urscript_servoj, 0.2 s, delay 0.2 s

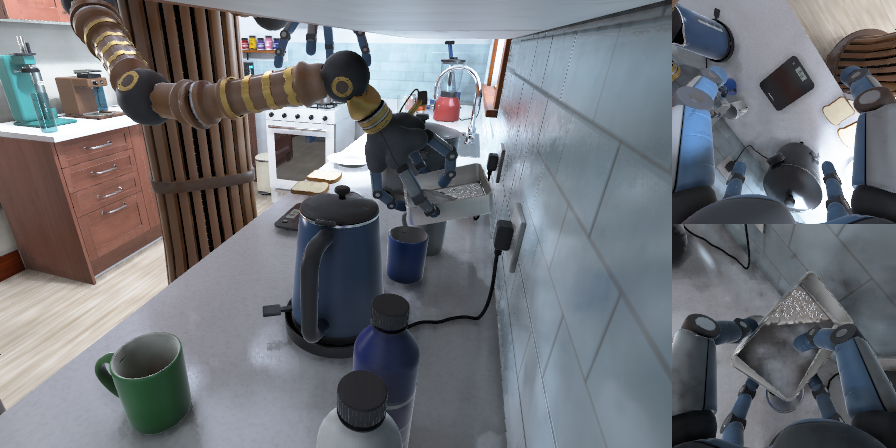R joints -8 60 -52 59 63 -66 84, 795 322 171, 12 63 -77, 83 -49 -27, 105, tips 0 -62 178, 32 0 171, 0 63 179, -62 -1 179. L joints -62 100 67 147 -101 -100 -33, 442 247 402, 23 -13 -96, -60 -80 -3, 195, tips 0 110 179, 110 0 179, 0 -110 179, -110 0 179. Torso joints 472. Camera 1360 -172 434, -81 41 -43, 45 90 1
servoj([-0.1336, 1.0479, -0.9002, 1.0231, 1.1020, -1.1545, 1.4669]) # right
rq_move(118) # right
set_thumb([0.000, -0.062, 0.178]) # right
set_index([0.032, 0.000, 0.171]) # right
set_middle([0.000, 0.063, 0.179]) # right
set_ring([-0.062, -0.001, 0.179]) # right
servoj([-1.0831, 1.7522, 1.1701, 2.5704, -1.7613, -1.7460, -0.5811]) # left
rq_move(0) # left
set_thumb([0.000, 0.110, 0.179]) # left
set_index([0.110, 0.000, 0.179]) # left
set_middle([0.000, -0.110, 0.179]) # left
set_ring([-0.110, 0.000, 0.179]) # left
set_torso([0.472])

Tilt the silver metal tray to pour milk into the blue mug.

servoj([-0.1179, 1.0215, -0.8734, 1.0427, 1.1262, -1.1280, 1.4510]) # right
rq_move(137) # right
set_thumb([0.001, -0.038, 0.172]) # right
set_middle([-0.008, 0.028, 0.169]) # right
set_ring([-0.033, -0.001, 0.172]) # right
